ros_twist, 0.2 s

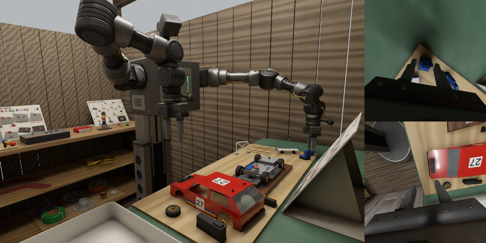R 398 -251 1045, 0 0 -100, 99 11 0, 47. L 623 489 889, 0 0 -100, 51 -86 0, 44. Base. Camera 960 -720 1215, -73 66 -16, 68 74 -3

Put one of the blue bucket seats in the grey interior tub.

right_twist: {linear: {x: 0.000, y: 0.000, z: 0.000}, angular: {x: 0.00, y: 0.00, z: 0.00}}
right_gripper: {position: 0.047}
left_twist: {linear: {x: -0.001, y: 0.001, z: -0.031}, angular: {x: 0.00, y: 0.00, z: 0.00}}
left_gripper: {position: 0.044}
cmd_vel: {linear: {x: 0.000, y: 0.000}, angular: {z: 0.00}}
